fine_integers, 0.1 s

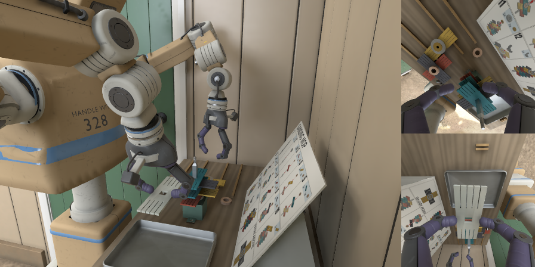R 332 -192 192, 2 34 -94, -100 6 0, 37, tips 0 -27 130, 0 27 130. L 364 119 156, -7 -9 -99, 79 -61 0, 47, tips 0 32 130, 0 -32 131. Base. Camera 522 -631 465, -24 93 -29, 97 25 0
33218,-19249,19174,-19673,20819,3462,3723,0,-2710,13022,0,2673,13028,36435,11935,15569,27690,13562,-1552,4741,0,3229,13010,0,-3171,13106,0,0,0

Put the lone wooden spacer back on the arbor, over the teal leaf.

33223,-19249,19185,-19682,20826,3447,2234,0,-2325,12840,0,2106,12787,38553,13412,13966,30000,8607,-771,4762,0,3279,13033,0,-3185,13103,-6,2,1
